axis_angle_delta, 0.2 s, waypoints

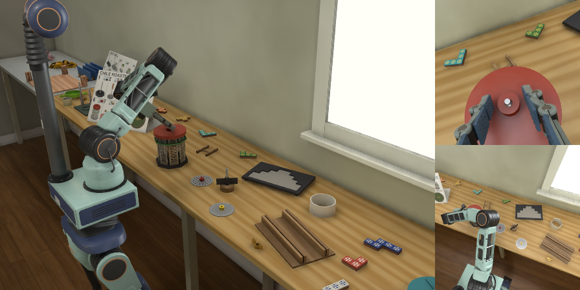R 493 342 1045, 70 -7 -71, -11 -99 0, 48. Base. Camera -462 -1333 1809, 54 73 -42, 80 -60 -2

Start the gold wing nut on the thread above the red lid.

position: 0.0 -1.0 2.7; rotation: -0.26 0.19 0.95 1.3
base: 0.0 0.0 0.0
